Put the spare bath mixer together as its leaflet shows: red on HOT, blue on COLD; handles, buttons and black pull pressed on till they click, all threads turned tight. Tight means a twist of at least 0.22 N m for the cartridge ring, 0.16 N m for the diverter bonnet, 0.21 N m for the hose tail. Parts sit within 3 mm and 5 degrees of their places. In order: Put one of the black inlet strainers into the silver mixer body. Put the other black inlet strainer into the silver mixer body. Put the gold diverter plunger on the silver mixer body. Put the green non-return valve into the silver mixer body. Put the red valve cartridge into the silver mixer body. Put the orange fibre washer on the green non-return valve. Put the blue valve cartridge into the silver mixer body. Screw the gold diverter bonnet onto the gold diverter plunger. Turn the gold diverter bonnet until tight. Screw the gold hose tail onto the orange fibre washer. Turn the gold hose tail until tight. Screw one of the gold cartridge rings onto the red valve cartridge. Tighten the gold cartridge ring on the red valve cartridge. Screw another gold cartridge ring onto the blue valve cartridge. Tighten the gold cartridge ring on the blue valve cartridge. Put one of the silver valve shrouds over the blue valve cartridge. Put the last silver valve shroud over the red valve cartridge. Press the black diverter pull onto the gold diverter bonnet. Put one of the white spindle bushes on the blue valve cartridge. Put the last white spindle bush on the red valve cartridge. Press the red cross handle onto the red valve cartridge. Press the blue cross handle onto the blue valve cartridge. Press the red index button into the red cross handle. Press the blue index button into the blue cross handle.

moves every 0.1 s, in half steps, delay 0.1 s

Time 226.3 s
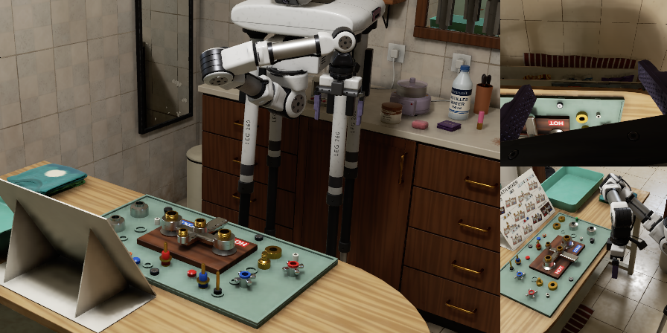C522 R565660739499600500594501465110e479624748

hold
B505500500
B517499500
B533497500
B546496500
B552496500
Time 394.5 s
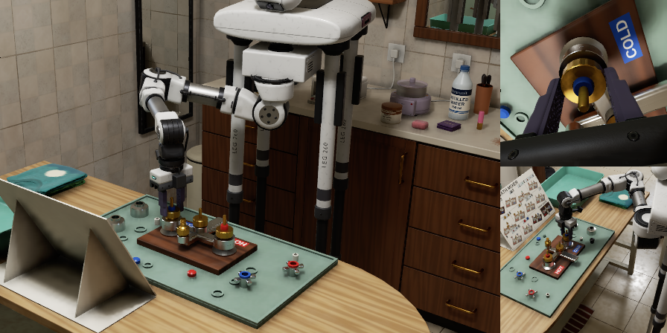C522 R451715697499600501581500559044e431648785

hold
hold
R500502500500500500510
R500502500500498500508
R500502500500498500500
hold
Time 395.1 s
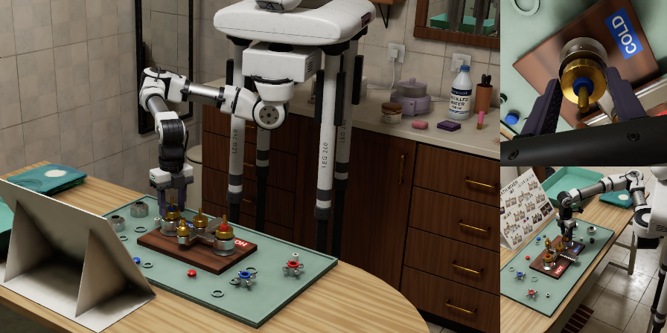C522 R451716697499600501582500557054e431648785

R500500500500492500500
R500500500500454500500
R500500500500414500500
R500500500500394500500e496524504
R500500500500390500500
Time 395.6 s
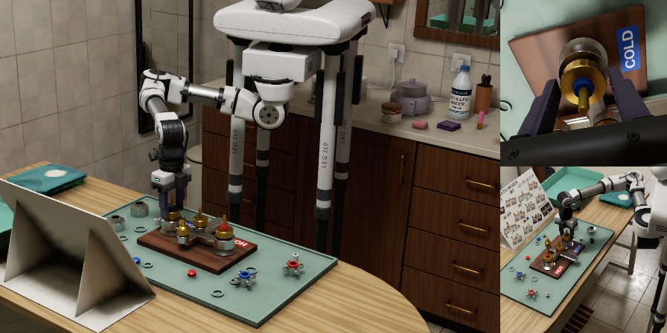C522 R451716697499600501551499586052e431649785

R500500500500388500500
R500498500500388500500
R500500500500390500500
R500500500500390500500
R500500500500390500500
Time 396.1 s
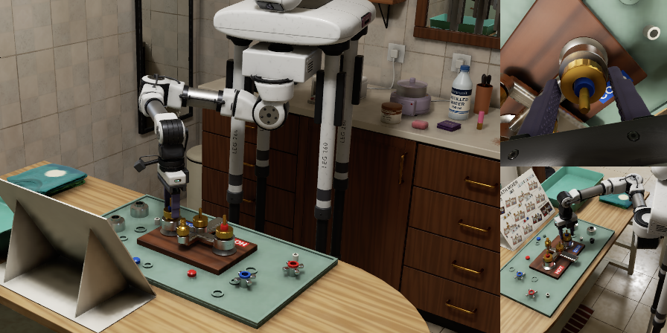C522 R451715697500600501443499582052e430654785

R500500500500390500500
R500500500498390500500
R500500500498388500500
R500500500500388500500
R500500500500390500500
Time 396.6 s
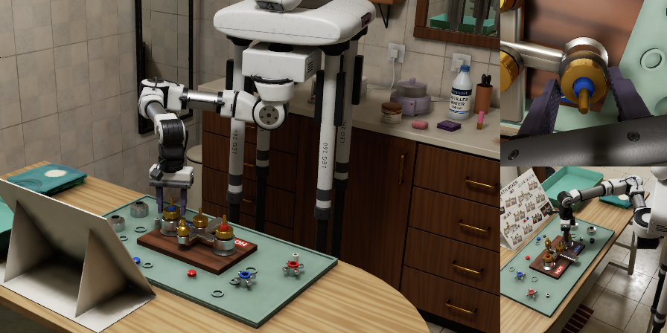C522 R451715697500600501400500494052e430657785

R500500500500390500500
R500500500500390500500
R500500500500390500500
R500502500500390500500
R500502500500390500500
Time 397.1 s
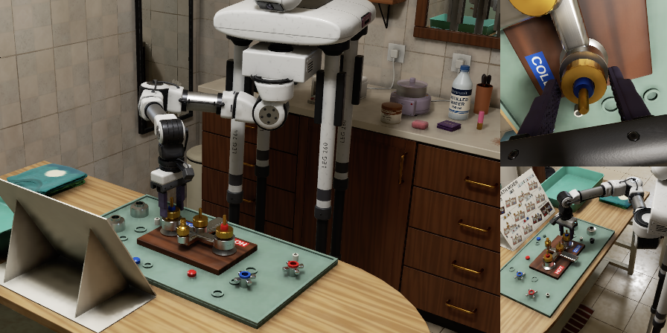C522 R451715697500600501454501411052e430659785

R500500500500388500500
R500500500500388500500
R500500500500390500500e500512498
R500500500500390500500
R500498500500390500500
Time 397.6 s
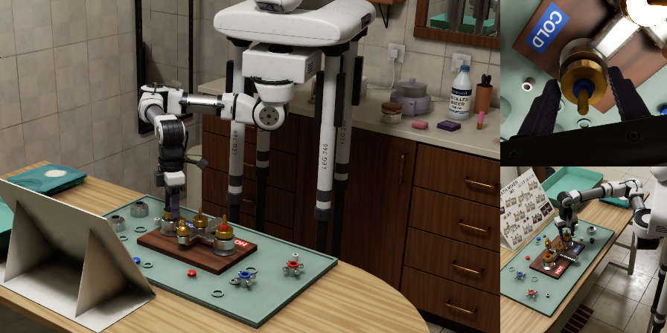C522 R451716697500600501552501415052e430662784

R500498500500390500500
R500502500500390500500
R498502500500390500500
R500500500500396500500
R500500500500434500500
